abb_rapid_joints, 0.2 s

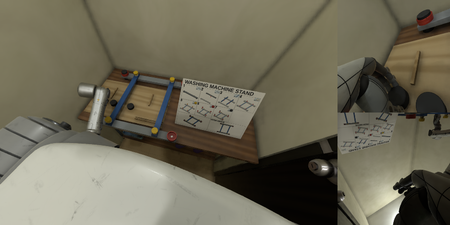R joints -59 13 -19 94 -10 101 -120, 80 -290 192, 44 -35 82, 52 85 9, 104, tips 9 -10 133, 25 112 135, 7 113 135, -11 113 131. L joints -4 23 24 99 4 -72 31, 429 657 43, -1 0 -100, -64 -77 0, 37, tips 14 -24 134, 25 -77 135, 6 -77 135, -11 -44 67. Torso joints 854. Base. Camera 114 28 718, 49 20 -85, 38 -93 0
T_ROB_R: MoveAbsJ [-58.5,12.6,-18.5,93.7,-10.3,100.6,-120.2], vmax, fine, tool0;
T_ROB_R: g_MoveTo 103.7;
T_ROB_R: Set_thumb [8.7,-10.1,133.0];
T_ROB_R: Set_index [24.9,112.4,134.9];
T_ROB_R: Set_middle [6.5,112.8,135.3];
T_ROB_R: Set_ring [-11.4,113.2,131.3];
T_ROB_L: MoveAbsJ [-4.0,23.3,24.2,99.0,4.3,-72.3,31.2], vmax, fine, tool0;
T_ROB_L: g_MoveTo 37.0;
T_ROB_L: Set_thumb [14.2,-23.8,133.7];
T_ROB_L: Set_index [25.5,-77.2,135.3];
T_ROB_L: Set_middle [5.9,-76.7,134.8];
T_ROB_L: Set_ring [-10.7,-43.8,66.7];
Set_torso [854.3];
Set_base [0.0,0.0,0.0];

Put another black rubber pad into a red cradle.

T_ROB_R: MoveAbsJ [-58.5,12.6,-18.5,93.7,-10.3,100.7,-120.2], vmax, fine, tool0;
T_ROB_R: Set_thumb [8.8,-9.9,133.1];
T_ROB_R: Set_index [24.9,112.2,134.9];
T_ROB_R: Set_middle [6.5,112.7,135.4];
T_ROB_R: Set_ring [-11.4,113.0,131.4];
T_ROB_L: MoveAbsJ [-6.8,23.3,25.8,105.7,6.0,-76.6,30.5], vmax, fine, tool0;
T_ROB_L: g_MoveTo 22.3;
T_ROB_L: Set_thumb [17.7,-61.8,120.2];
T_ROB_L: Set_index [23.5,-57.2,129.8];
T_ROB_L: Set_middle [5.9,-57.8,128.3];
T_ROB_L: Set_ring [-10.7,-44.3,63.8];
